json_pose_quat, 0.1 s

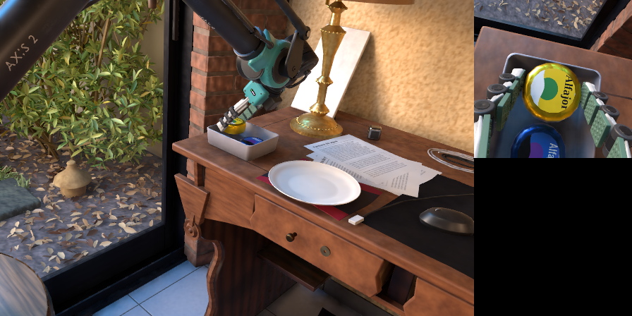R 970 123 62, 0 63 -78, 100 0 0, 66. Camera 181 -555 450, 69 58 -43, 67 -74 9
{"arm": {"position": [0.970, 0.123, 0.062], "rotation": [0.234, -0.665, -0.669, -0.235], "gripper": 0.066}}

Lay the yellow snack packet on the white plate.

{"arm": {"position": [0.970, 0.122, 0.087], "rotation": [0.235, -0.665, -0.668, -0.236], "gripper": 0.060}}
